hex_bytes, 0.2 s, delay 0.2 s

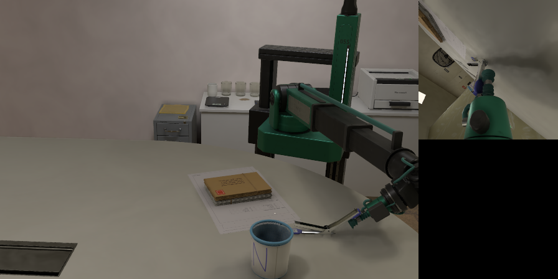R 330 570 908, -78 62 5, 57 74 -36, 40. Camera 598, 0 37 93, 100 0 0

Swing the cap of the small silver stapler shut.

7CC76B7DD71A8517FA000
